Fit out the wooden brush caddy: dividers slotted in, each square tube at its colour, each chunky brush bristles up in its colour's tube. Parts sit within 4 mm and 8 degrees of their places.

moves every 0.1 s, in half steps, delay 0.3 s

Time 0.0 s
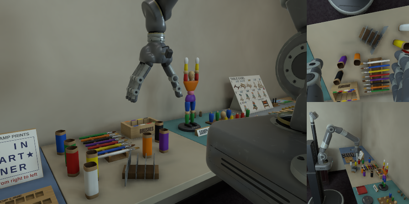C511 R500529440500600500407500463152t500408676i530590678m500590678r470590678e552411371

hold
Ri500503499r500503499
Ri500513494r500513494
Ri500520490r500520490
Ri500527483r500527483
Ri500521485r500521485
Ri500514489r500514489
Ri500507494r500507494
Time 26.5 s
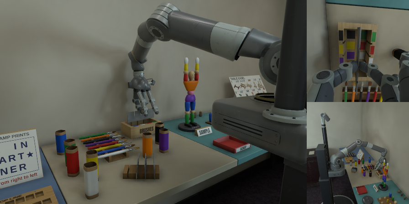C511 R482566532505600495557493418000t500489675i530603674m500510677r470595676e508468446

R498542501
R500540500
R502538499
R500530500
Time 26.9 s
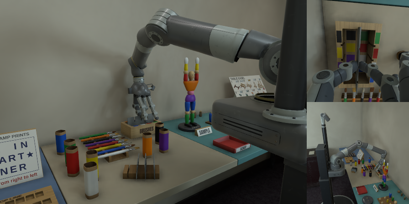C511 R482573533506600495557493418000t500489675i530603674m500510677r470595676e507472447

R500516500
hold
hold
hold
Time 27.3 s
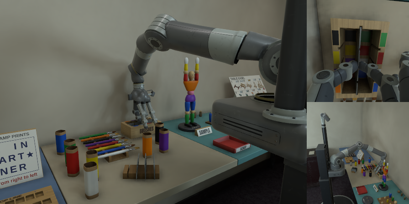C511 R482582533506600495557493418000t500489675i530603674m500510677r470595676e506477448

Rt500507497m500488495
Rt500503499i500502499m500495498
Rt500499500i500501500m500501500
Rt500498500m500502500
Rt500497500m500503500
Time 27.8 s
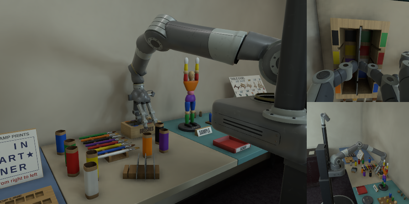C511 R482582533506600496557493418000t500489675i530603674m500510678r470595676e506477448

Rt500496500i500499501m500503500
Rt500496500i500503498m500503500r500506497
Ri500512492m500503500r500517491
Rt500497500i500517488r500520489
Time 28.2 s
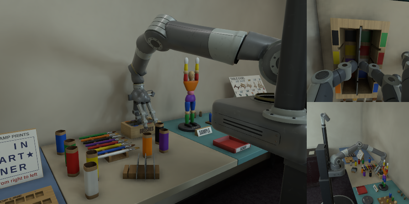C511 R482582533506600496557493418002t500487675i530603673m500512678r470595676e506477448

Ri500514489r500519488
Ri500506495r500514490
R500486500i500505496r500509493
R502468499r500505495
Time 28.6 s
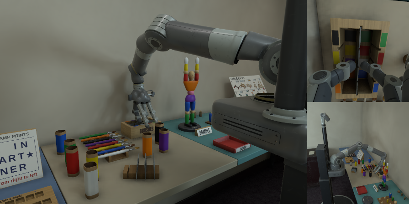C511 R482582533506600496557493418010t500483675i530611668m500516678r470609669e506477448

R505460478500496500500
R508462452500490500500i500505496r500502498
R510466420501482502500i500505495r500505496
R517470394501476502500
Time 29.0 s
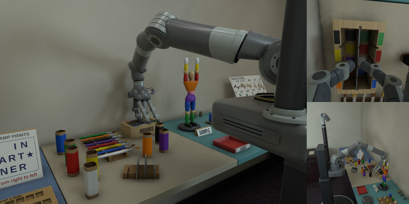C511 R482578533505600496557493418011t500482675i530617663m500516678r470623659e506475447

R521472377500472500500i500505496r500503497e502420399
R522476374500468500500
R520480376500466500500
R522482374500464500500
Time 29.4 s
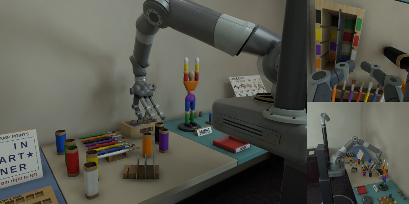C511 R485570513504600498569496428011t500482675i530620661m500516678r470625657e505459432

R522486374498462501500i500502498
R521488373498462501500
R521492373500462500500
R521494373500464500500
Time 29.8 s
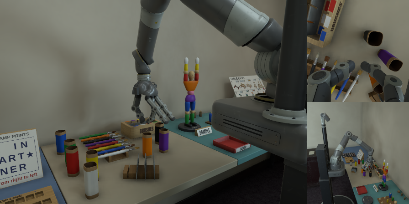C511 R490566485503600500586498448011t500482675i530624658m500516678r470625657e511441411

R520500376498466501500
R521508377498468501500
R520518383497470499500
R517530397497476499500
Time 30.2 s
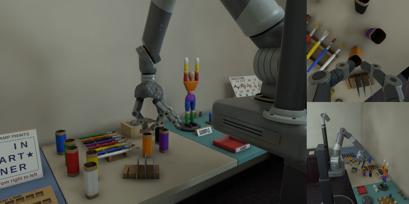C511 R495564457501600501597499475011t500482675i530623659m500516678r470625657e524427395

R511538429498482501500
R507540460498488501500
R504528483
hold
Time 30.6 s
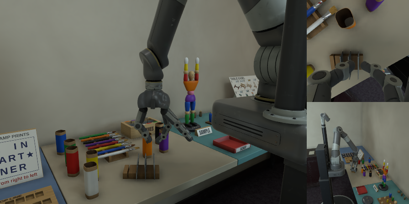C511 R499568435500600501600500494011t500482675i530623659m500516678r470625657e534421385

hold
hold
R502518499
R503534498
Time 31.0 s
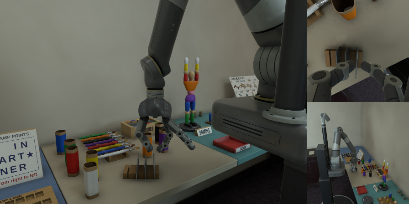C511 R500574429500600500600500499011t500482675i530623659m500516678r470625657e532422385

R503538501
R500530500
R502518499
hold
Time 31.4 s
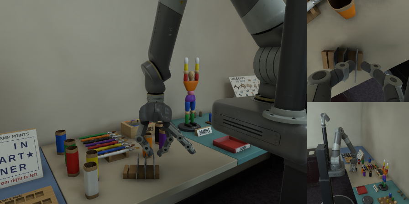C511 R500579429500600500600500499011t500482675i530623659m500516678r470625657e529424387

hold
hold
Rt500504500i500502498m500495500
hold
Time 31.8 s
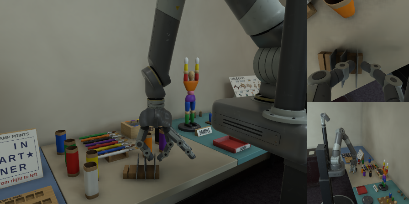C511 R500583429500600500600500499011t500482675i530623659m500516678r470625657e525427389

Rt500504501
Rt500504501m500495500
Rt500504500m500495500
Rt500505500
Rt500503499m500496498r500499501
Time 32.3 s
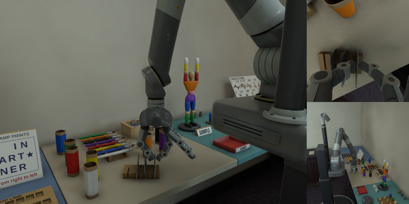C511 R500582429500600500600500499004t500485675i530622660m500512678r470625657e525427389

Rt500506497i500499500m500491495r500494505
Rt500509496i500495504m500485493r500493506
Rt500509496i500493506r500492506
Rt500509496i500494504r500492506
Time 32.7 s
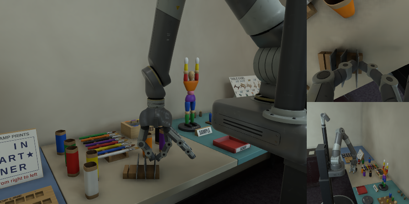C511 R500582429500600500600500499000t500487676i530622660m500510679r470625657e525426389

Ri500495503r500492506
R500490500i500496503r500492505
R500472500i500492505r500492505
R498454501500494500500i500493504r500492505
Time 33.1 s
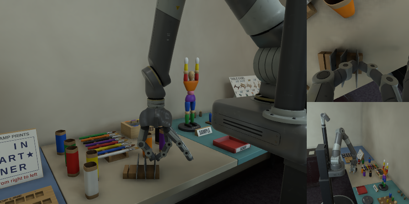C511 R500582429500600500600500499000t500488676i530613667m500509678r470616664e525427389

R498444504500482500500i500497502r500492505
R497440514502466499500i500497501r500492505
R495436525501450497500
R490438537499440498500
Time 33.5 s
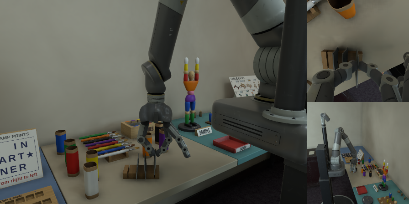C511 R500578429500600500600500500000t500488676i530606671m500509678r470607670e530423387

R488448548499436498500i500496502
R485460555501434497500i500495502
R485470557502436499500
R487478558502436499500i500496502
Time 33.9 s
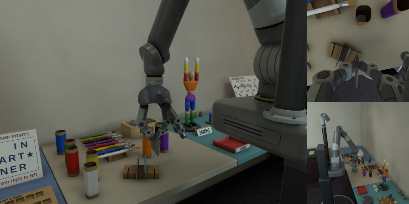C511 R499563434500600500593500536000t500488676i530601673m500509678r470598675e541416390

R487484558502434499500
R486488556502436499500
R485490555502436499500
R488492555500436500500
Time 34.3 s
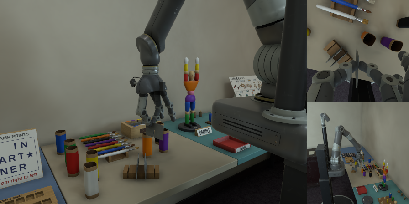C511 R496555447501600501564498577000t500488676i530596676m500509678r470598676e543414398

R488496555501434502500
R487498554501434502500
R487498554503434501500
R487498554503436501500e488510534
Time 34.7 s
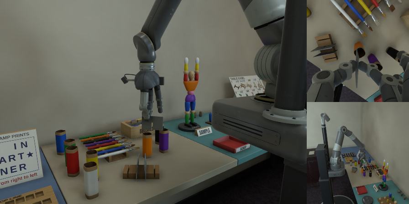C511 R492553459501600502519498598000t500488676i530595677m500509678r470598676e541415406

R488500552500436500500
R488502552501434502500
R489504557503434501500
R488504555501436502500
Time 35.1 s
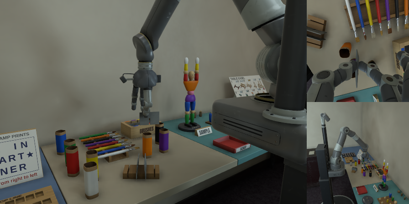C511 R489553471499600503468496595000t500488676i530595677m500509678r470598676e540417415

R487506554501436502500
R488508555501434502500
R487508558501434502500
R487508561501434502500
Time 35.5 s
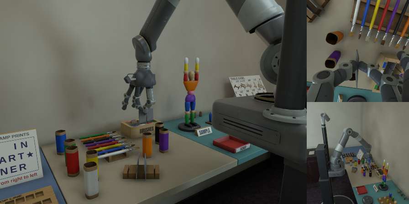C511 R487553482497600503430496572000t500488676i530595677m500509678r470598676e539420425

R485510562501434502500
R484512565499436503500
R485514566499436503500
R485516569501436502500e496544557
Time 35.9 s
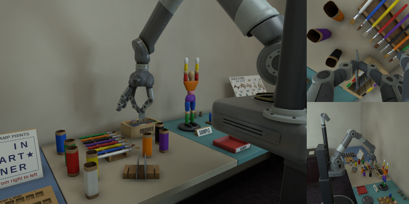C511 R483555496495600501403495522000t500488676i530595677m500509678r470598676e538425437

R481518571501438502500e493552556
R483520563501446502500e495552555
R489522550499460503500e496542543
R493514530501476502500e497528525
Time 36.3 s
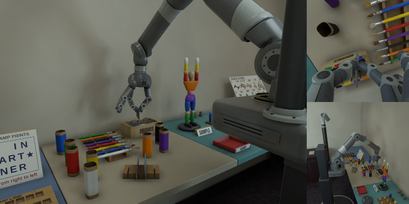C511 R480558511494600498404494472000t500488676i530595677m500509678r470598676e538434451

R496506512e499510510
Re501500502
R500498500501500502500
hold
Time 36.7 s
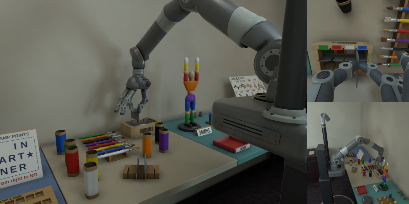C511 R477563522495600496418493444000t500488676i530595677m500509678r470598676e537444461

hold
R502512499499502503500
R503522501500502504500
R504528502
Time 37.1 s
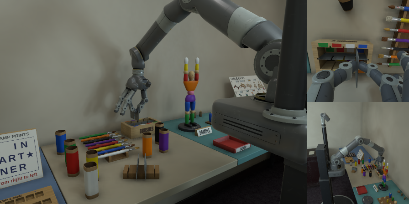C511 R477563522494600496418493443000t500488676i530595677m500509678r470598676e537444461

R500526500
R499532498
R500538500
R500540500
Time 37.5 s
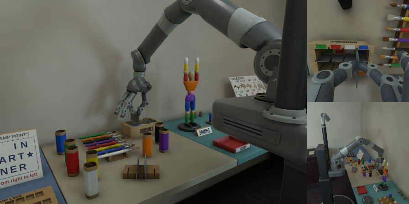C511 R477566523492600496418492444000t500488676i530595677m500509678r470598676e538445462

R500540500
R500540500
R500534500
R500520500
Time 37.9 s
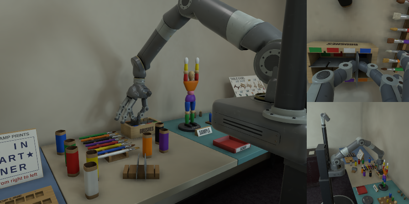C511 R477574523492600496418492444000t500488676i530595677m500509678r470598676e536449465

hold
hold
Rt500507497m500489495
Rt500502499m500496498
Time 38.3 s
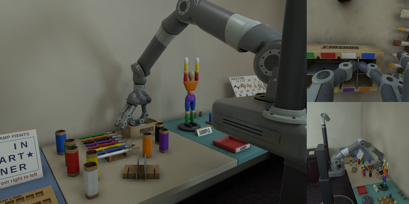C511 R477582523492600496418492444000t500488676i530595677m500509678r470598676e535453467

Rt500499500m500501500
Rt500498500m500502500
Rt500497500m500503500
Rt500496500m500504500
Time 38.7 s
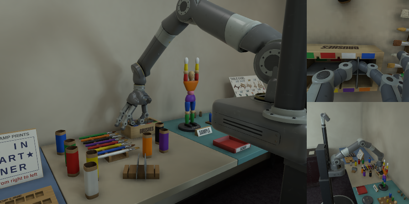C511 R477582522492600497418492444000t500488676i530595677m500510678r470598676e535453467

Rt500495500i500515492m500505500r500513492
Ri500520488r500520487
Rt500498500i500521487m500502500r500520487
Ri500516489r500514489
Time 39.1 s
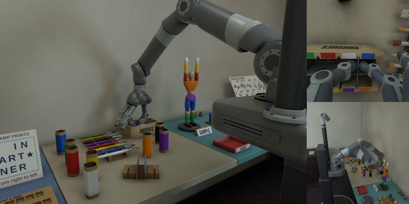C511 R477582522492600497418492444005t500485676i530595677m500513678r470598676e535453467

R500496500i500510492r500508493
R500482500i500505495r500505496
R501466494i500504496r500503497
R504460473500502500500i500503497
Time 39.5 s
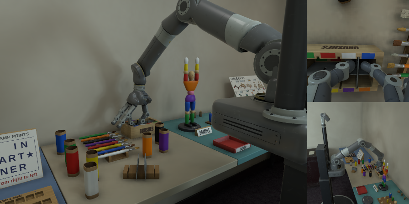C511 R477582522492600497418492444012t500482676i530616664m500516678r470618663e535453467

R508464445499506498500i500503497e504448457
R512468414501512497500r500503497e500436441
R515470390501516497500i500503497r500503497e504428429
R518472379501518497500i500503497r500503497
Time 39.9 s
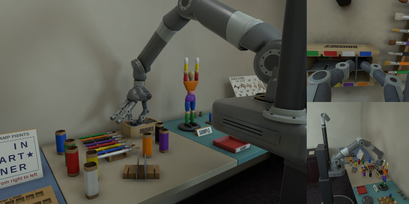C511 R477576520492600497418491444012t500482676i530620661m500516678r470622660e537448464

R518476377500520496500i500503497
R517480375500522496500r500506495
R517482375500524496500i500505496r500507494
R518486377500524496500i500506495r500505496
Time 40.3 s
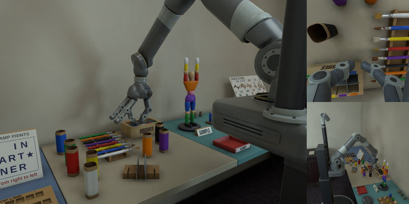C511 R481569498493600499412493454012t500482676i530617664m500516678r470619662e538433449

R517490375500522496500i500505496r500503497
R517492375500522496500i500505496
R517494375498524497500i500505496
R517502375497522495500i500505496
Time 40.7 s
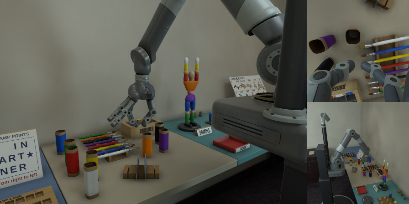C511 R485565470495600500405495470012t500482676i530618663m500516678r470623658e540422431

R518508379497520495500
R516520388498518497500
R513532401499514498500i500502498e481504453
R509540432499510498500e472514468
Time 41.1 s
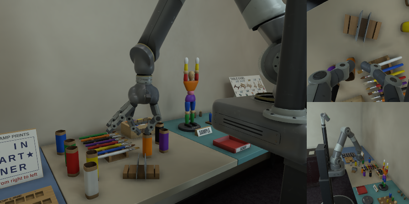C511 R488564445497600501401497486012t500482676i530622659m500516678r470625657e543416416

R505540463499506498500
R501524487
R501506497
hold
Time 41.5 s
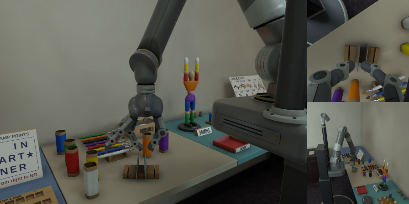C511 R492570422499600500400499498012t500482676i530623659m500516678r470625657e539416406

hold
R497518502
R494534502
R495538503
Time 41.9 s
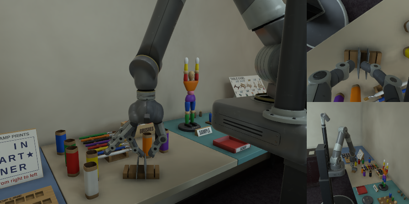C511 R492574419500600500400500500012t500482676i530623659m500516678r470625657e537418406

R498532501
R502518499
R500506500
hold
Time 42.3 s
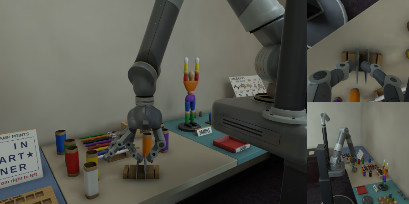C511 R491580419500600500400500500012t500482676i530623659m500516678r470625657e532421407

R500502500m500503501
hold
Rt500504500i500502498m500498501
Rt500505500m500497501
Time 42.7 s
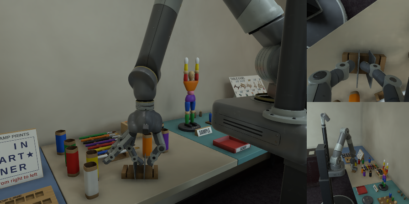C511 R491582419500600500400500500010t500482676i530623659m500515677r470625657e530423408

Rt500505500m500496500
Rt500505500m500495500
Rt500505500m500495500
Rt500501499m500499499
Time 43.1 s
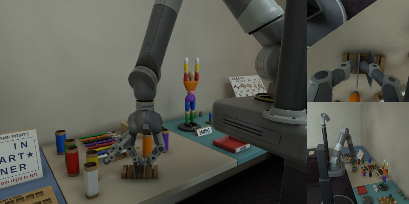C511 R491582419500600500400500500005t500485676i530622659m500513678r470625657e530423408

R500496500t500503498i500501499m500494497r500497502
R500482500t500507496i500497502m500488494r500493506
R501464502500498500500t500509496i500493506m500486493r500493506
R502448503i500492506r500492506
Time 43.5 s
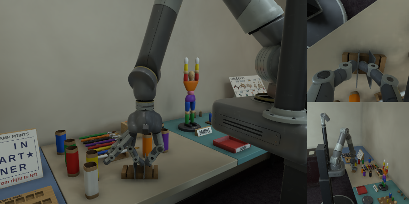C511 R491582419500600500400500500001t500487676i530622659m500511678r470625657e530423408

R500436512500496500500i500494504r500492506
R497424535500492500500i500495503r500492506
R496418564500488500500i500493504r500492505
R497430592500484500500i500492505r500492505
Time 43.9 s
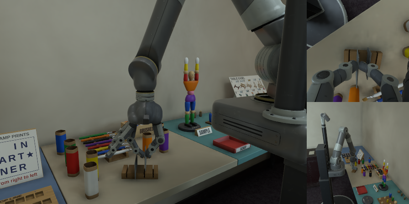C511 R491573420500600500400500499000t500488675i530613667m500510677r470616664e536418407

R495448610498482501500i500492505r500492505
R492468621498482501500i500493504r500492505
R493480626501480502500i500496502r500492504
R494488625501480502500e482516547
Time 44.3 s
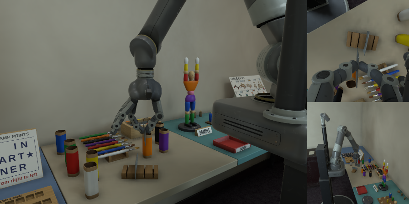C511 R491558432499600500401499490000t500488675i530606671m500510677r470607670e549412410

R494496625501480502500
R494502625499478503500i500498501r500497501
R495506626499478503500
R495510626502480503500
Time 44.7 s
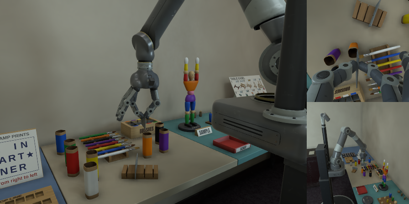C511 R489553463497600498404497473000t500488675i530599675m500510677r470597675e548414420

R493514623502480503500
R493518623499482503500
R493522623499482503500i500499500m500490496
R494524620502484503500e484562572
